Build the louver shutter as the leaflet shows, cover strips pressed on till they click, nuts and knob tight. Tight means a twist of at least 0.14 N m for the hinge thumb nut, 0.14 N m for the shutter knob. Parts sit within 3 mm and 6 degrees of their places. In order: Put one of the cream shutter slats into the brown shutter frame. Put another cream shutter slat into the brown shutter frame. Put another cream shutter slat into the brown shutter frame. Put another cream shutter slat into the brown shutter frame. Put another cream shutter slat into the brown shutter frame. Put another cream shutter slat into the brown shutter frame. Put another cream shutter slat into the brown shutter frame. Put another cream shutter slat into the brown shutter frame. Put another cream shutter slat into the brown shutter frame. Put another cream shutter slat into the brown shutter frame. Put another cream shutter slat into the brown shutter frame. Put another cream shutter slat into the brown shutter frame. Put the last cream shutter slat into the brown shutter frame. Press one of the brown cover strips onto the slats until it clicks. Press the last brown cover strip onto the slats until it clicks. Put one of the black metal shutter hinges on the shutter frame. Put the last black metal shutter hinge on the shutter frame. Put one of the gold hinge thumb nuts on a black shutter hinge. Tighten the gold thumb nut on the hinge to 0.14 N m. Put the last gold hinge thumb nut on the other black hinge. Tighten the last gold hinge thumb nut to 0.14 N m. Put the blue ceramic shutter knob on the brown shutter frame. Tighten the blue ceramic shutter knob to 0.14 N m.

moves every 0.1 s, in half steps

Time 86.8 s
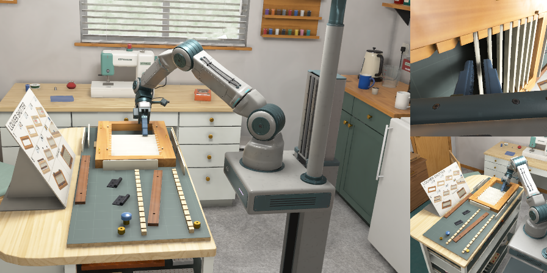C520 R448669711514571431514430430014e489581696

hold
hold
R500496503
R497478521
R494454536501498501500
R506436520506484503500
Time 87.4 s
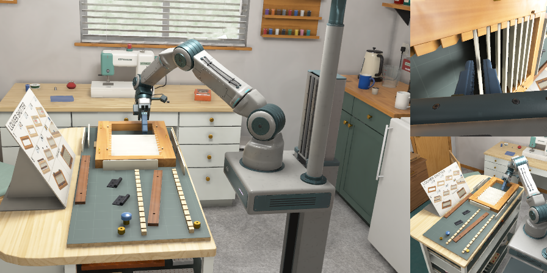C520 R447664715515572432514430430013e490581697

R525432488514468505500
R542456460524450509500
R553484449529438513500
R555502444529432516500e535424407
R555502444528432520500e549424409
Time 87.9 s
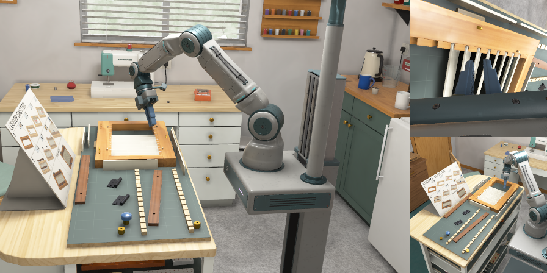C520 R457656707532585458551447432013e497564680

R553502443524432525500
R550502443519432526500
R548502443517432529500
R545502440515432531500
R546500439511432532500
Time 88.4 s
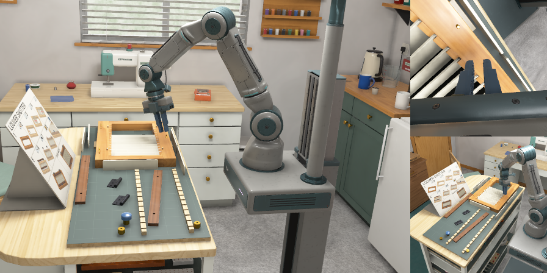C520 R469656692524597492592475469013e517546664

R544502435505432532500
R550508426501438531500
R555514420500446527500
R550518429498466517500
R538518448499484507500
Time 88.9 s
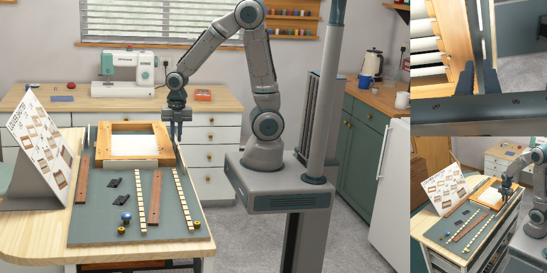C520 R482659673500600501598500518013e541537659

R520512472
hold
R501500499
hold
R500504500
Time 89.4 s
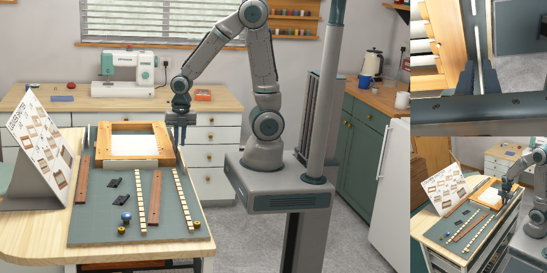C520 R485660669500600501598500520013e543536659

R500520503
R503536506
R502542504
R500536503
R499522501
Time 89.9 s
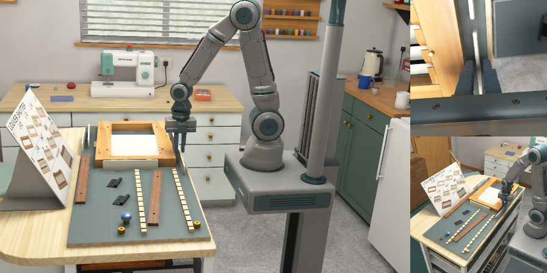C520 R485668670500600501598500520013e535538659

hold
hold
hold
R500500500500500500487
hold
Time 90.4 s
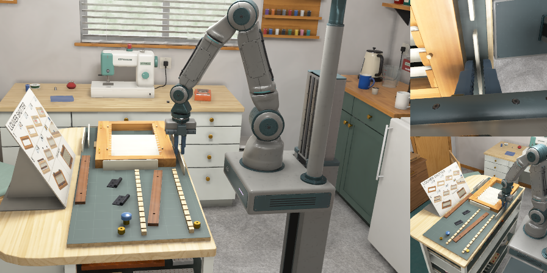C520 R485669670500600501598500520004e534538659

hold
hold
R500496500
R500470500
R499442504499504499500
R489422520500516494500
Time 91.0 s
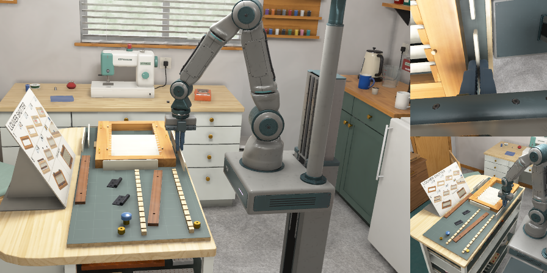C520 R485663670500600500598500519004e540537659

R476424543501530484500
R459452568499546475500
R449486584496558469500
R444504590495566468500
R444506590492566468500
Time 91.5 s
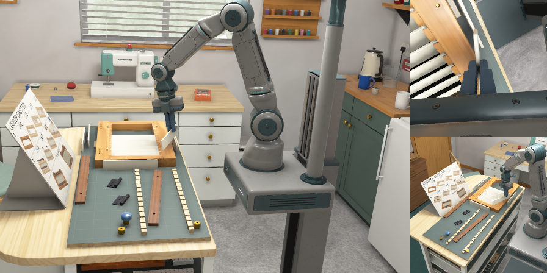C520 R475653687520598494595479478004e526541663

R444504590486566471500e380564544
R441504587483566474500
R439502586479566475500
R439502583478566477500
R438502584475566480500
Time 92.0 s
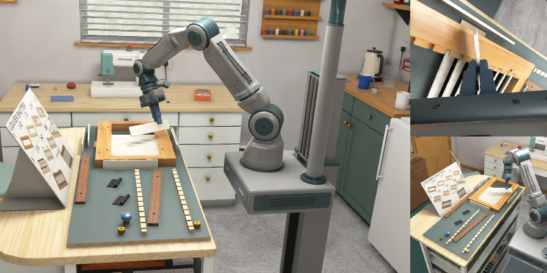C520 R460654710531588463560452436004e499561679

R434502583472566483500
R432504579470566488500
R437510570471562493500
R457526537480544495500
R480538501489524498500
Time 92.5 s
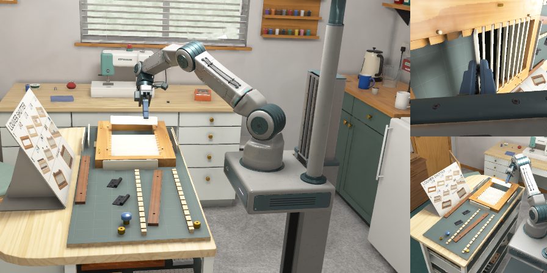C520 R446657728512572432516431430004e492585704

R492528485496510502500
hold
hold
R500500500
hold
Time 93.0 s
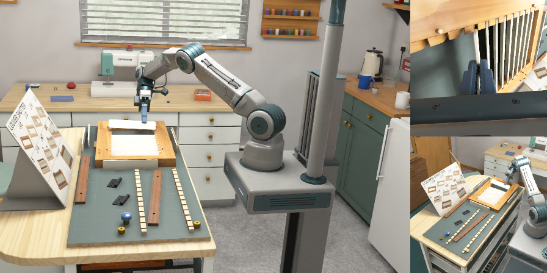C520 R445660726509571430514430430004e492585705

R501504496
R503508491
R504510487
R504510490
R505510491
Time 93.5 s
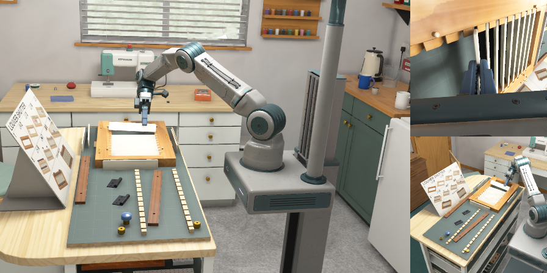C520 R445662724509571430514430430004e491585703

R507510493
R507510490500498497500
R504512487501496496500
R504518481501496496500
R505522477501496496500e487506482
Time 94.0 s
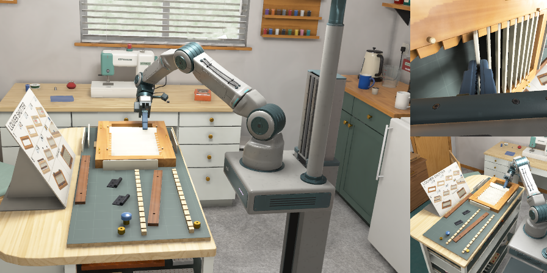C520 R446665721511571431514430430004e490584702

R505522477501496496500
R504518481
hold
hold
hold
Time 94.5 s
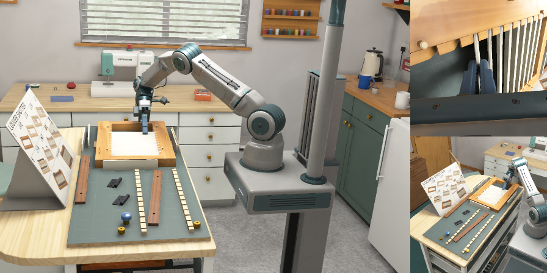C520 R447669718514571431514430430004e489585699

R501500499499500499510
R501500499499500499509
hold
hold
R498488511
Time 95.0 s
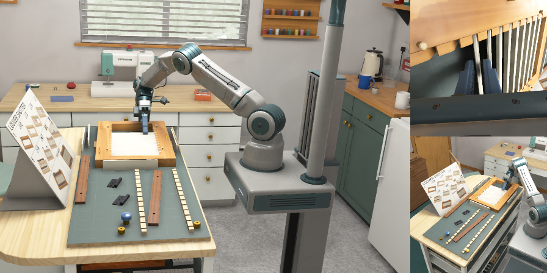C520 R447669718514571431513429430013e488585699

R493466531
R497444538504492501500
R509430525511476502500
R522440509520460508500
R530470503524444512500
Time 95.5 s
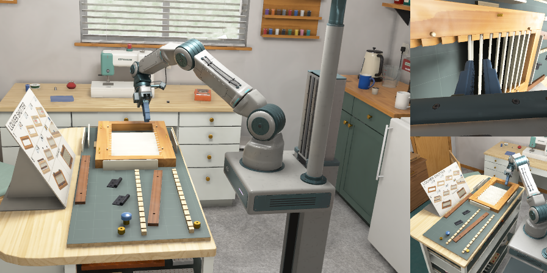C520 R449655724524578442530437428013e491581698

R534496504527436515500
R534504504528432517500
R533502503526432522500e523436434
R531500502524432525500e533434438
R528502502519434526500e546432447
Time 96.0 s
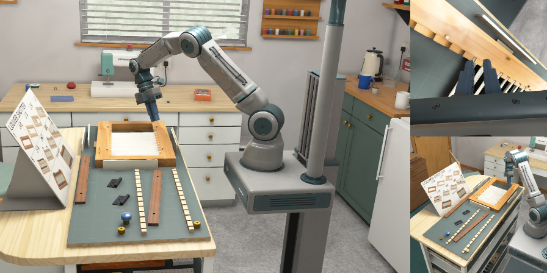C520 R457656725532593480578462449013e495566683

R527502500515434531500e557434460
R524500501511432532500
R523500499508432532500
R530504495505436532500
R546510488501438531500
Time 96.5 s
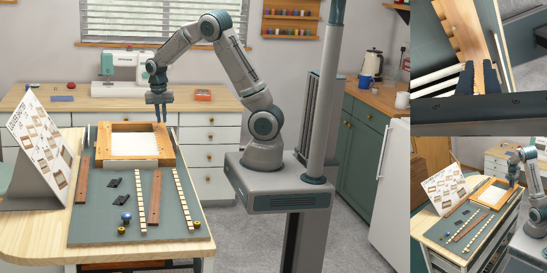C520 R463657724512599500599488496013e512551677

R556514484498452526500
R557518485498472514500
R542518487
R521510495500498500500
hold
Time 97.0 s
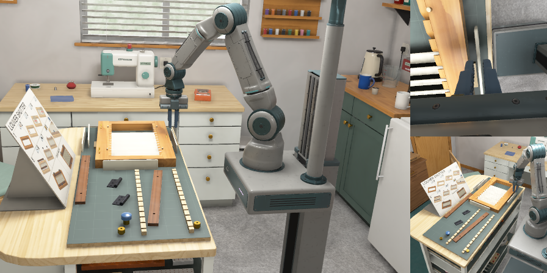C520 R475660721500600501598500520013e524544676

hold
R500500500
R501510499
R503528494
R503542494
R501542499
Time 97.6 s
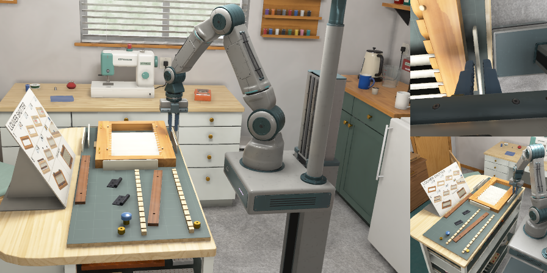C520 R475665721500600501598500520013e522546678

R500530500
R500514500
hold
hold
hold
R500500500500500500487
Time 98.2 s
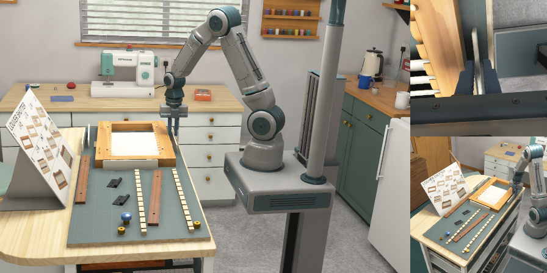C520 R475669721500600501598500519013e519547679

hold
hold
hold
R500484500
R500454500
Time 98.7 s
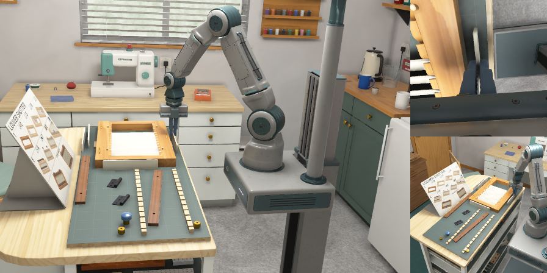C520 R475668720500600501598500519004e520547679

R496428504501508496500
R488420510501524490500
R474438519499540480500
R463470525498554470500
R459496527495562468500
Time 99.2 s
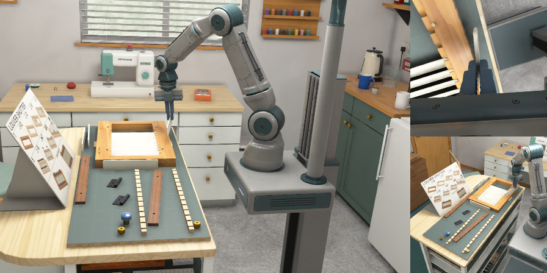C520 R471653724513599499599487494004e518547676

R454506526492566468500e403568528
R457504526488566469500e409576536
R454504523485566472500
R454504523481566474500
R454502520478566477500
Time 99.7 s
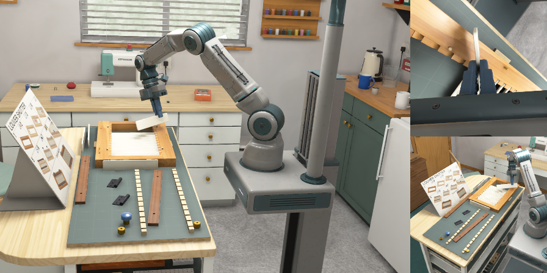C520 R459654730531591474573460445004e497566687

R451502520474566478500
R447502519474568481500
R445504518471568484500
R447508513470566488500
R459520503474554495500
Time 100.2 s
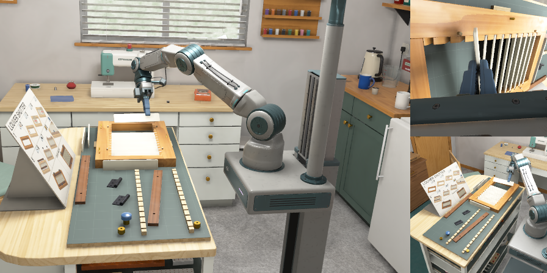C520 R447654735521578441530437428004e491589707

R477534487484532499500
R492534479493514499500
hold
hold
R501500501501500501500
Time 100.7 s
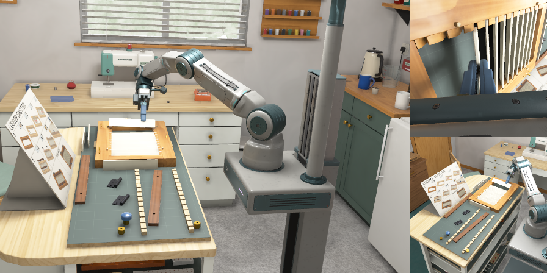C520 R443660732509571430513429430004e491592710

hold
hold
R501504496
R503508491
R502510489
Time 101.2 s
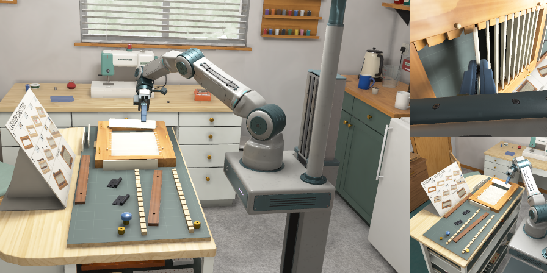C520 R443661732509571430514430430004e491591709

R504510490
R505510491
R507508493
R507510490
R504512487500496497500
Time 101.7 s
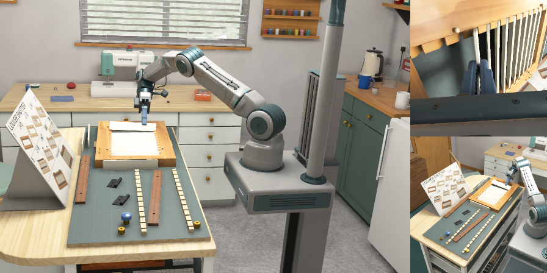C520 R444664729509571430514430430004e491589707

R505518480500494494500
R505524477501494493500
R505522477e485504484
R505516483
R503508491
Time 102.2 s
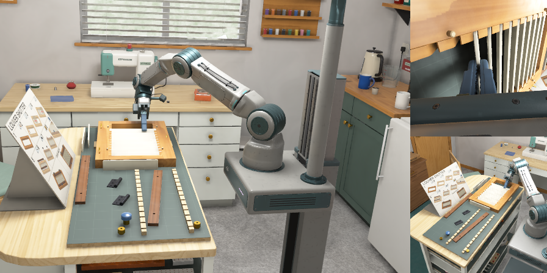C520 R445668725514571431514430430004e488590704

hold
hold
R501500499500500500510
R501500499500500500509
hold
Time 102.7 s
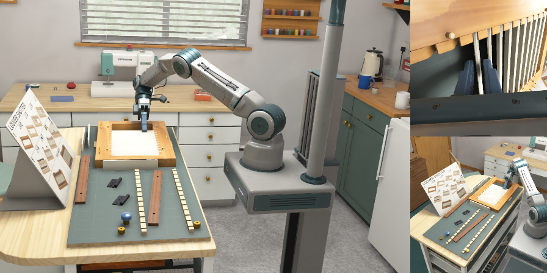C520 R445669724514571431514430430013e488590704

hold
R496488513
R493464531
R481444529503508500500
R466432501511524502500
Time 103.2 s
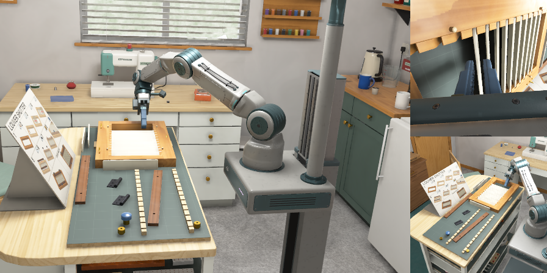C520 R444663729512572432512430429013e490590706

R448442468521544503500
R436470449530558503500
R429496445534568499500
R426504445534570496500e503436391
R427502443534570493500
